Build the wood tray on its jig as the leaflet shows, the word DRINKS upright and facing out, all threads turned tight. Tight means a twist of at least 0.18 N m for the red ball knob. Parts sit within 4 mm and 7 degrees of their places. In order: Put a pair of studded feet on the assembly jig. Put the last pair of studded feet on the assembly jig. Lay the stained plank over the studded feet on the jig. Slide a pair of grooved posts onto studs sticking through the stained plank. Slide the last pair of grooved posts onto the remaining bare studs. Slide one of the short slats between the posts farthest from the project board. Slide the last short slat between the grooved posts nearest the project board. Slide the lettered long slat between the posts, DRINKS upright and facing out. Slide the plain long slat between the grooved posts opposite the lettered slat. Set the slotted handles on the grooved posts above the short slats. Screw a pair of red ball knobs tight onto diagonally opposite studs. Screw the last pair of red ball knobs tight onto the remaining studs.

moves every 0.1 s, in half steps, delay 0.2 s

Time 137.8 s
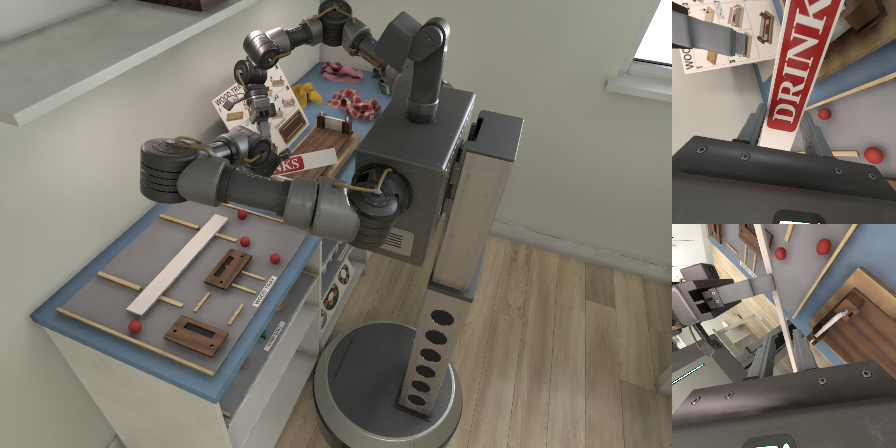C542 R454680529525576441470564570026e500610589 L442692513470565570525576441047e426623418

hold
R505512490
R510524481500500502500
R512530477
R510530479
R510530479
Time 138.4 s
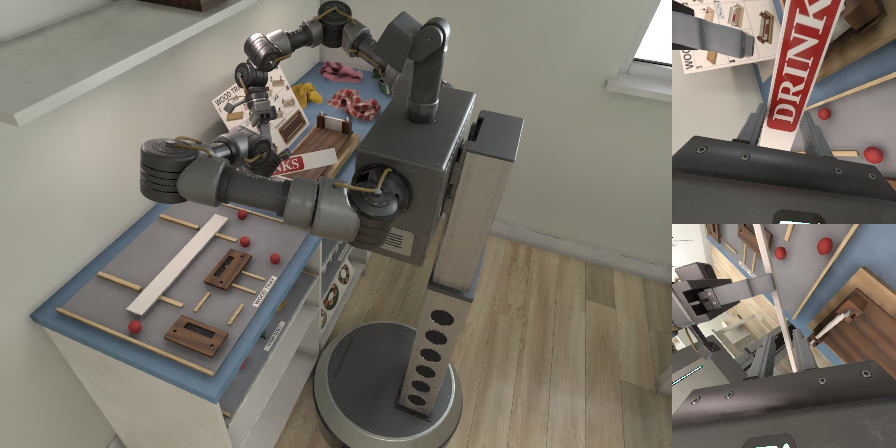C542 R455682527525577441470564570026e500612590 L442692513470565570525576441047e426623418

R510526479
R508524479
R508522483
R505512490e498504500
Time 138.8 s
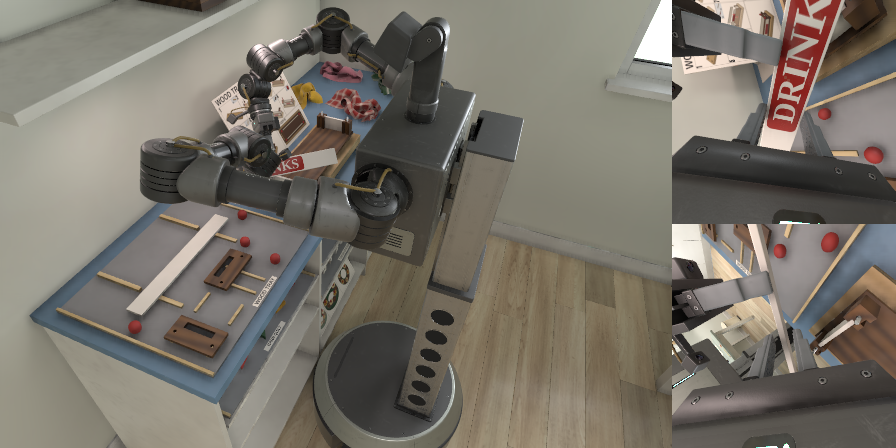C542 R457688523525577441470564571026e499617591 L442692513470565570525576441047e426623418

Re500494498
hold
R500500500500500500474
R500500500
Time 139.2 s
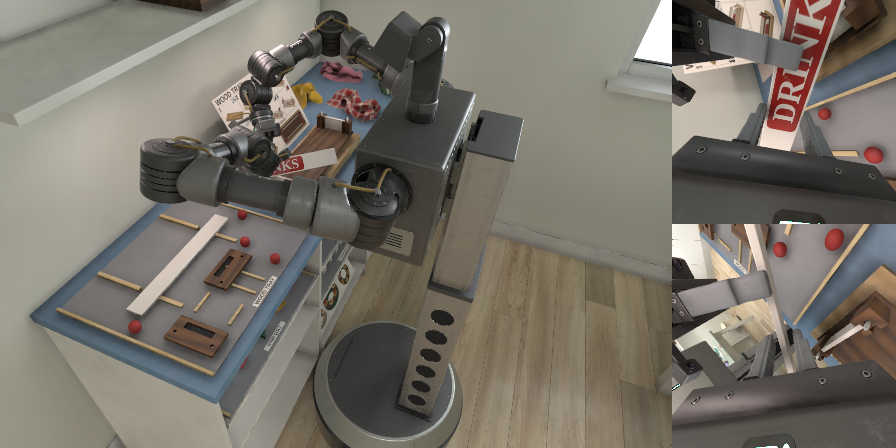C542 R458691520525577441470564570026e498618590 L442692513470565570525576441047e426623418

hold
hold
hold
hold
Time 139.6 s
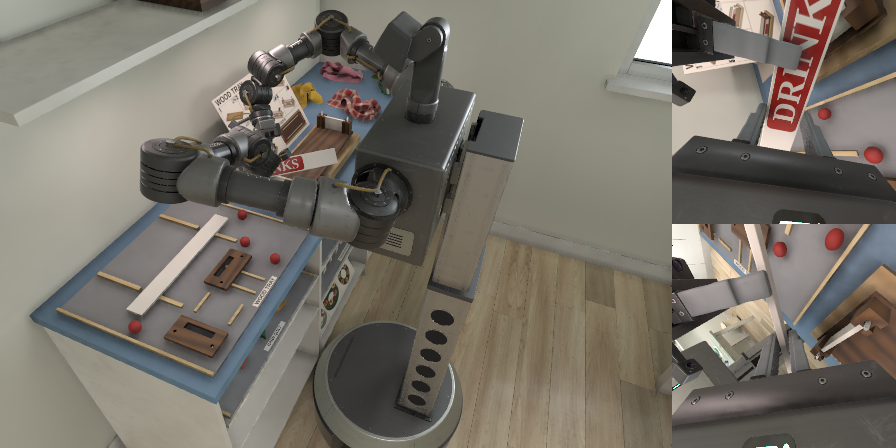C542 R458691520525577441470564570008e498618590 L442692513470565570525576441047e426623418

hold
hold
L500500500500500500515
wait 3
L505492490
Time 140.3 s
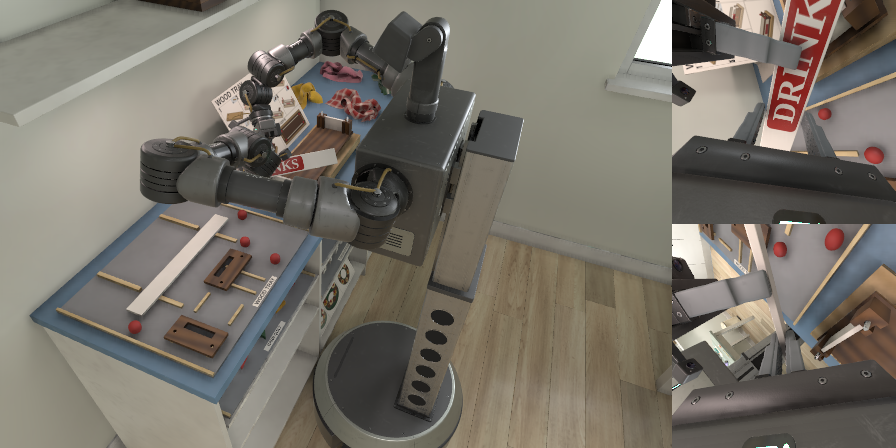C542 R458691520525577441470564570007e498618590 L442692513470565570525576441060e426623418

L510478477
L516462457
L520450437500500498500
R507500509500496502500 L504462426495494493497
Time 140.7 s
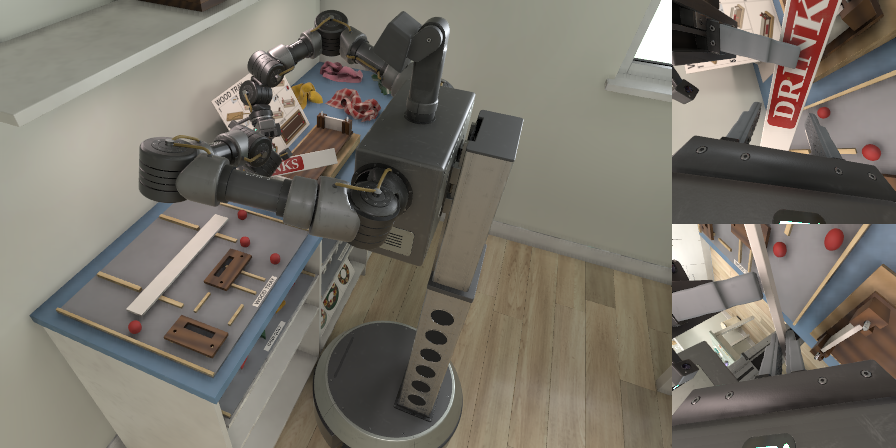C542 R458692520525577441470564570007e498618590 L443690511470565570525576441062e426621417

R519500530500488502500 L472496427487484487500
R533502557502480502500 L446524431481478482500e507482444
R547504582502472500500 L433536436480476480500
R556504595504466500500 L433540438478476480500
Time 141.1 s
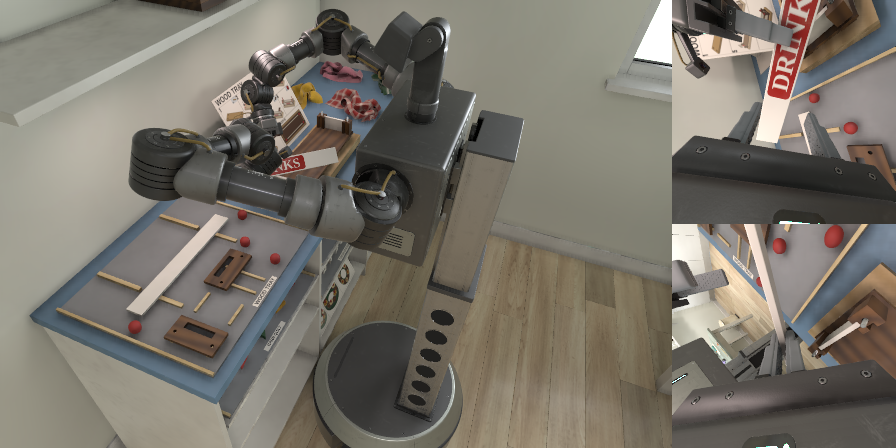C542 R460691522526577442467564569007e499617591 L443684497469568566532573439059e428611406

R559504602504464502500 L433540438478476478500
R561504602504464502500 L435538438480476480500
R561504602504464502500e518478506 L435538436480476480500
R559504604504464500500e514486505 L435538438480476480500
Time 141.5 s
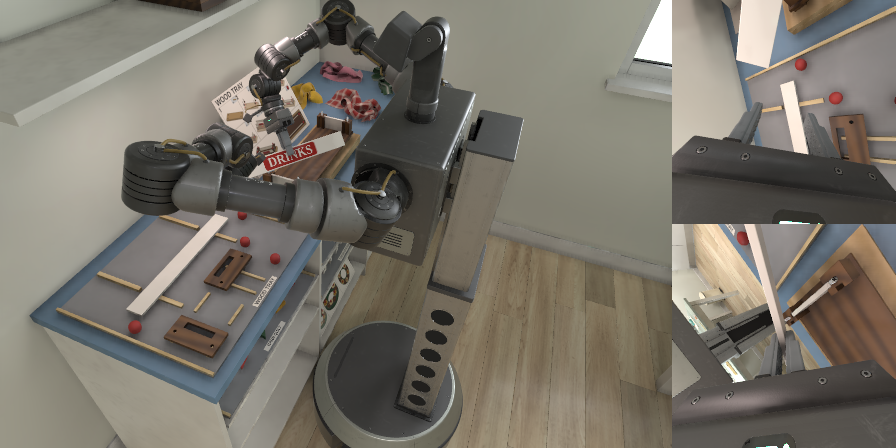C542 R471692541537578450451562561007e504609593 L429692484471582550552557437059e429612396

R557504603504464500500 L435536438480476480500
R557506601506464501500 L437538438480478480500e500502498
R556510597506462503500e508482497 L439538438480478480500e498506504
R545522578504466502500e502502504 L437536438480476480500e495510510
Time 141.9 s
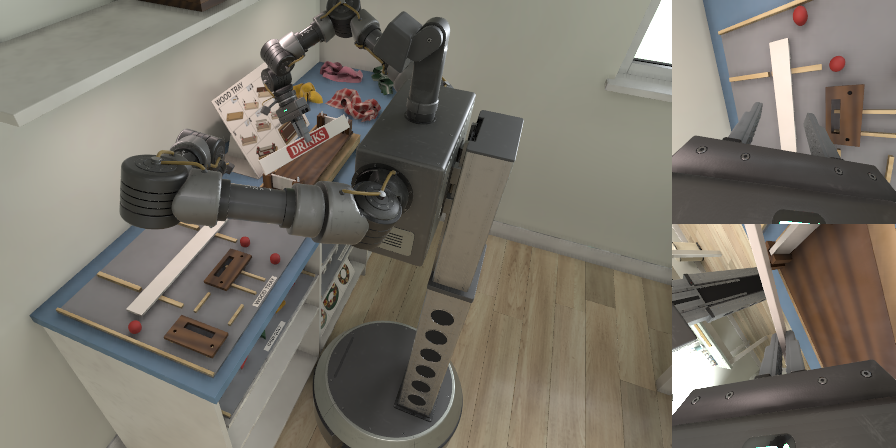C542 R483694563546580462436560548007e508605595 L416700471477591533570539441059e429614391

R526536548504472500500e492516501 L439536438480476480500
R512536523504482500500 L437536438480476480500
R503520506502492500500 L439536438479476482500
L450536449481478484500
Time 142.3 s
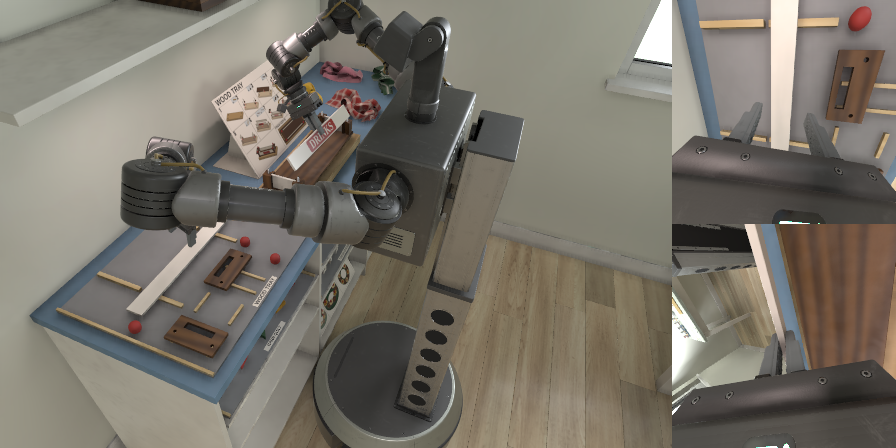C542 R491697578552582474426558535007e509604595 L404706460485597518582522448059e428616393

L471538467485484487500
L487532483489490491500
R500500502 L496516496494494495500
hold
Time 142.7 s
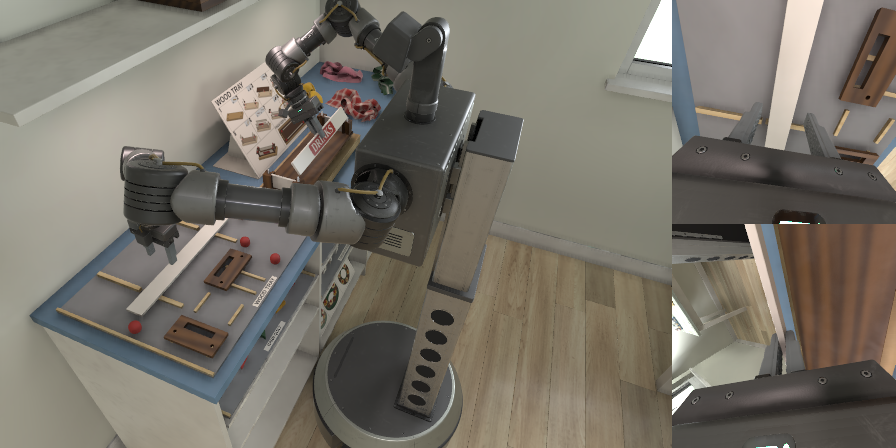C542 R492700579553582478424557531007e508605595 L393715448498600503592503461059e426621400

hold
L500498498
hold
hold
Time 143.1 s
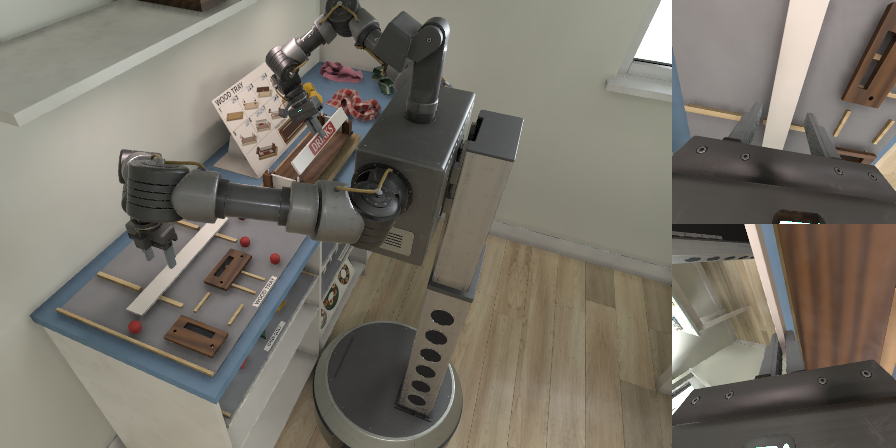C542 R492701579553582478424557531007e508605595 L392718447500600500593500464059e426622402

hold
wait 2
R500504498498500500500
R500512498496500502500
R500516498
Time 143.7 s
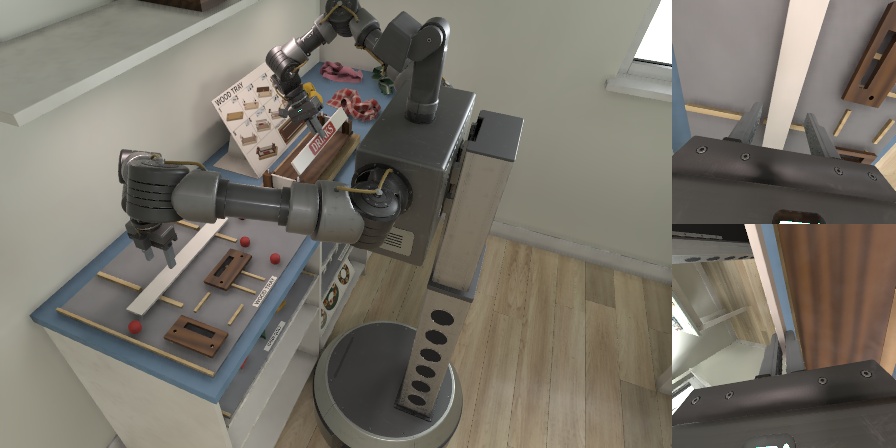C542 R492701579553582478424557531007e508605595 L392717447500600500593500463059e426622402

R500514500
R498510500
R498506500
R500504502
